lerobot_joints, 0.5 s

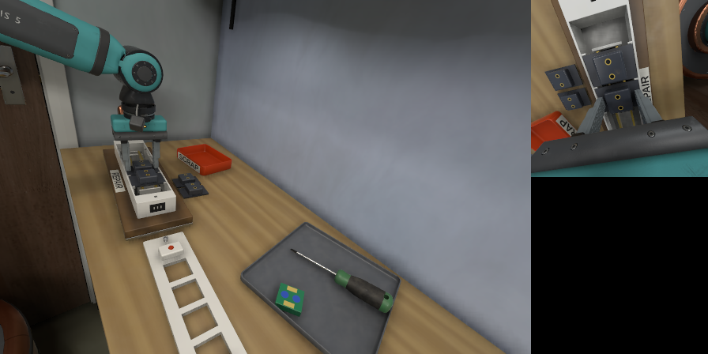R joints -20 -5 113 0 72 -82, 565 179 83, 0 0 -100, -98 -20 0, 53. Camera 584 -435 389, 43 78 -45, 90 -39 19
{"j1.pos": -19.6, "j2.pos": -4.6, "j3.pos": 112.7, "j4.pos": -0.1, "j5.pos": 71.7, "j6.pos": -82.0, "grip.pos": 48}

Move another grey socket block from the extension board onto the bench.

{"j1.pos": -19.6, "j2.pos": -4.6, "j3.pos": 112.8, "j4.pos": -0.1, "j5.pos": 71.7, "j6.pos": -82.0, "grip.pos": 30}
